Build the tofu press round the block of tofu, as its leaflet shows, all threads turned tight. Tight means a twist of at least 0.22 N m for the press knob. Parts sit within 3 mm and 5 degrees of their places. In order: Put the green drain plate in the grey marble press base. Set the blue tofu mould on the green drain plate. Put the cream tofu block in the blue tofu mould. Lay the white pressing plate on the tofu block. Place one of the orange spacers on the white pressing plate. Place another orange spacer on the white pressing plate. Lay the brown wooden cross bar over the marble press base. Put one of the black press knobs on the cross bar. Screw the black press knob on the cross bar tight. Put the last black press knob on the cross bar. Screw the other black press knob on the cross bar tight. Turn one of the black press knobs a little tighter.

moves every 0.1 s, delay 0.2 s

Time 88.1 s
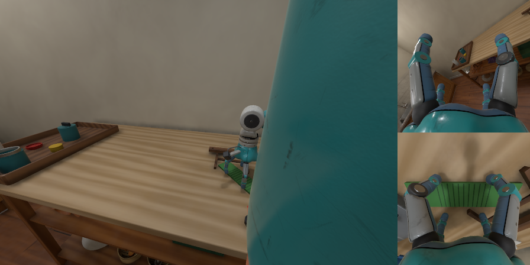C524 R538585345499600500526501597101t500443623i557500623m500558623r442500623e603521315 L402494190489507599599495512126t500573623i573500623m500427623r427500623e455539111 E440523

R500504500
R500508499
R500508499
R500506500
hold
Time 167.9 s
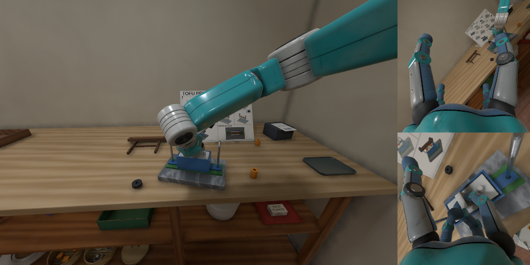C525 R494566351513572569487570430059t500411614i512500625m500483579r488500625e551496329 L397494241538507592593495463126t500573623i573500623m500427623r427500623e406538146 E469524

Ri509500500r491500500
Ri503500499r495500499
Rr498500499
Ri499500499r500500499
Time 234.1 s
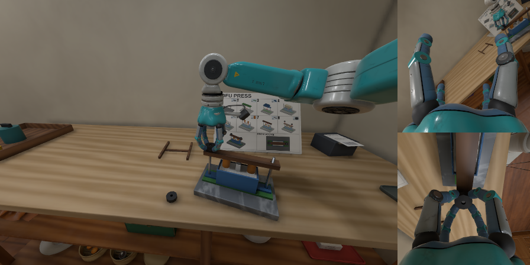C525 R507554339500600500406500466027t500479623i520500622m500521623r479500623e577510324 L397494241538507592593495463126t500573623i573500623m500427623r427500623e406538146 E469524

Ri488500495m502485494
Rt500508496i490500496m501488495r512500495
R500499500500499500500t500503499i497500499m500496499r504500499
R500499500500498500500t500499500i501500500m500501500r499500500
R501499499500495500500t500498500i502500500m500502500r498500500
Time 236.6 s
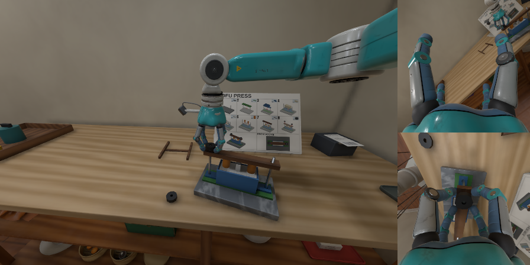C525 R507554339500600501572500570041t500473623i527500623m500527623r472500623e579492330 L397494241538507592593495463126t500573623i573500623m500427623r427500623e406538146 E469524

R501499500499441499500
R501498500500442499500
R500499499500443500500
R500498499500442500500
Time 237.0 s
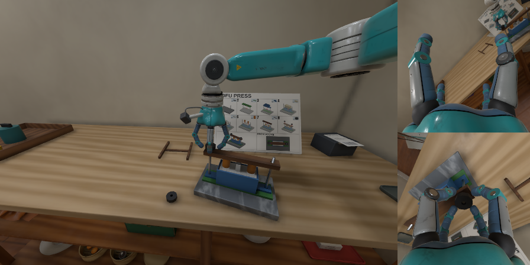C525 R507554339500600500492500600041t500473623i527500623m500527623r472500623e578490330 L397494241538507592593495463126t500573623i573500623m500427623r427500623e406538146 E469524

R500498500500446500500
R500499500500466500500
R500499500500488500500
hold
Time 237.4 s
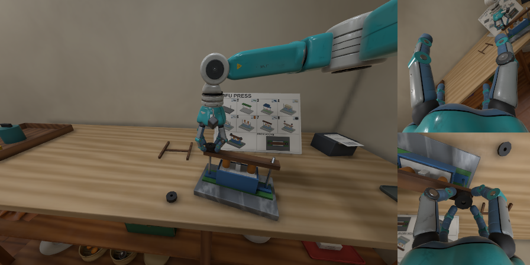C525 R507554339499600500423500564041t500473623i527500623m500527623r472500623e578488331 L397494241538507592593495463126t500573623i573500623m500427623r427500623e406538146 E469524

hold
R501499499500501500500t500504500i497500500m500495500r505500500
R501499500500503500500t500505500i496500500m500494500r506500500
R501499500500506500500t500505500i496500500r506500500
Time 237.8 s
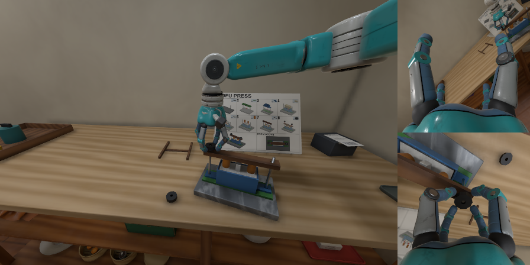C525 R507554339499600500420500560039t500474623i527500623m500527623r473500623e578488330 L397494241538507592593495463126t500573623i573500623m500427623r427500623e406538146 E469524

R500499500500511500500t500505500i496500500m500494500r506500500
R500499499500529500500t500501500i496500500m500494500r506500500
R500499499500547500500i496500500m500499499r504500499
R500499499500555500500t500504498i496500498m500494497r505500497
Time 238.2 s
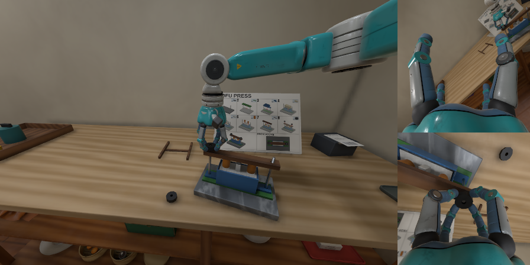C525 R507554339500600500437500577030t500477624i523500623m500522624r479500624e578488330 L397494241538507592593495463126t500573623i573500623m500427623r427500623e406538146 E469524

R500499499500557501500t500510496i490500495m500486494r513500494
R500499499501557501500t500515494i483500492m500479490r520500490
R500498499501557500500t500515493i482500491m500478489r521500489
R500498499500557500500
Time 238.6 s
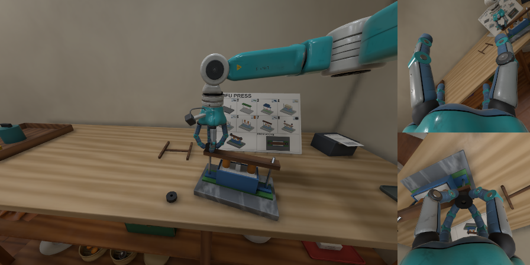C525 R507554339500600500516500599028t500479623i521500622m500520623r480500623e579491330 L397494241538507592593495463126t500573623i573500623m500427623r427500623e406538146 E469524

R499498500500557501500t500512495i485500494m500482492r517500492
R500498500501558501500t500510496i488500495m500485493r514500494
R500498500501557501500t500511495i486500494m500483492r516500492
R500499500500557500500t500512495i485500493m500482492r517500492e500511497
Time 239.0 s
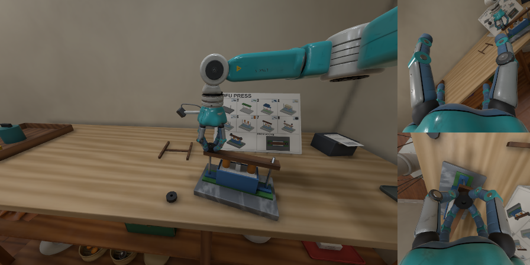C525 R507554339500600500585500552028t500479623i521500623m500521623r480500623e579494329 L397494241538507592593495463126t500573623i573500623m500427623r427500623e406538146 E469524

R500498500500557500500
R500498500501557500500t500514494i483500492m500480490r519500491
R500499500501557500500
R500499501501558501500t500514493i482500491m500479489r520500490
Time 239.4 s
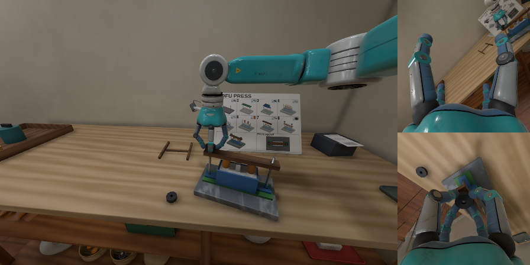C525 R507554339500600500595500469028t500479623i521500622m500520623r480500623e579498328 L397494241538507592593495463126t500573623i573500623m500427623r427500623e406538146 E469524

R501498501501557501500
R501499500500557500500
R501499500500557500500
R501499500500557500500
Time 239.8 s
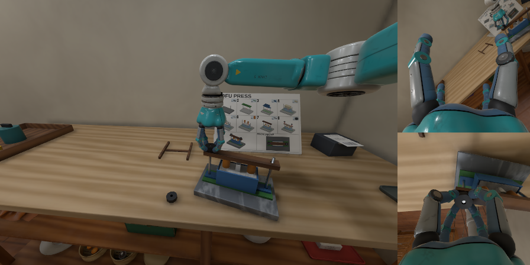C525 R507554339500600500538500408028t500479623i521500622m500520623r480500623e579502327 L397494241538507592593495463126t500573623i573500623m500427623r427500623e406538146 E469524

R501499500500557500500t500513494i484500493m500481491r518500491
R501499500500558500500t500514494i482500492m500479490r520500490
R501499500500558500500
R502499499501558500500t500510496i488500495m500485494r514500494
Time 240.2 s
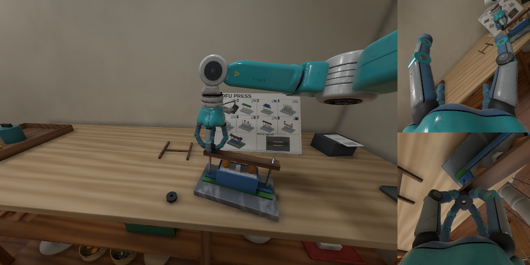C525 R507554339500600499455499411028t500479623i521500622m500520623r480500623e578506326 L397494241538507592593495463126t500573623i573500623m500427623r427500623e406538146 E469524

R502499499500553500500i487500494m500484492r515500493
R501499499500533500500t500512494i485500493m500481491r517500491
R501499499t500514494i483500492m500479490r519500490
R501499499500502500500t500514493i482500491m500479489r520500490
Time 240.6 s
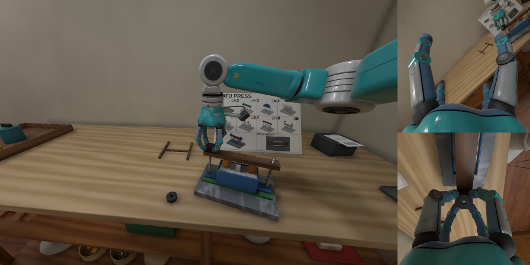C525 R507554339500600500407500463028t500479623i521500622m500521623r480500623e577510324 L397494241538507592593495463126t500573623i573500623m500427623r427500623e406538146 E469524

hold
hold
R501499499500498500500t500511496i486500494m500484493r515500493
R501498499500497499500t500504499i495500498m500494498r505500498
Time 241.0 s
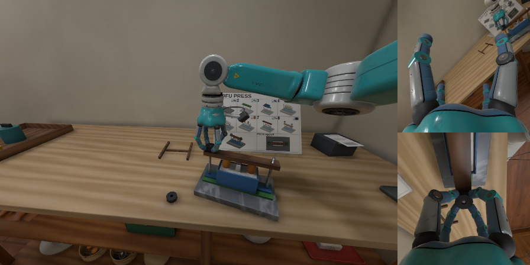C525 R507554339500600500406499465028t500479623i521500622m500520623r480500623e577510324 L397494241538507592593495463126t500573623i573500623m500427623r427500623e406538146 E469524

R501498499500495499500t500499500i501500500m500501500r499500500
R501499499500489500500t500498500i502500500m500502500r498500500
R501499499500470500500t500497500i503500500m500503500r497500500
R501499499500452500500t500496500i504500500m500504500r497500500
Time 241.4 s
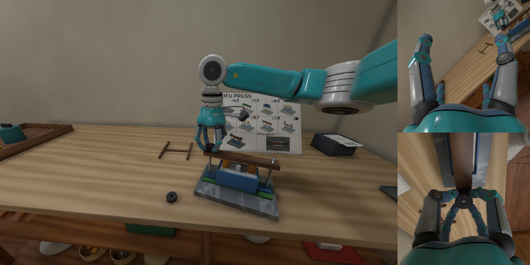C525 R507554339500600500410500456031t500477623i523500623m500523624r478500624e577509324 L397494241538507592593495463126t500573623i573500623m500427623r427500623e406538146 E469524

R500498500499444500500t500496499i505500500m500505499r494500499
R500498500500442500500i503500500r496500499
R500499500500442500500t500498500m500502500r497500500
R500499499500442500500
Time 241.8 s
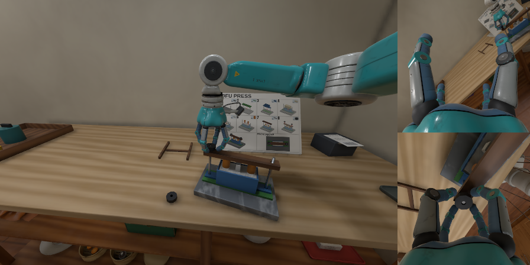C525 R507554339500600500468500405040t500473623i527500623m500527623r473500623e578504326 L397494241538507592593495463126t500573623i573500623m500427623r427500623e406538146 E469524

R500498499500442500500
R500498500500442500500
R500499500500442499500
R500498499500442499500
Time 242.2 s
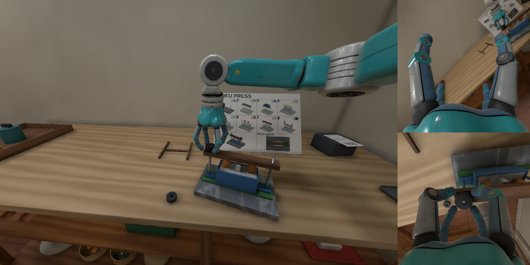C525 R507554339500600500562500421042t500472623i527500623m500528623r472500623e579500328 L397494241538507592593495463126t500573623i573500623m500427623r427500623e406538146 E469524

R501498499500442500500
R500499500500443500500
R500499500500442499500
R500499500499442499500
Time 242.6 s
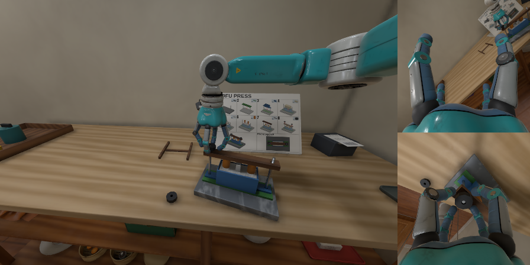C525 R507554339500600501599500486042t500472623i527500623m500528623r472500623e579496329 L397494241538507592593495463126t500573623i573500623m500427623r427500623e406538146 E469524

R501499499499442500500
R501498499500442500500
R500498500500442500500
R500499500500442500500
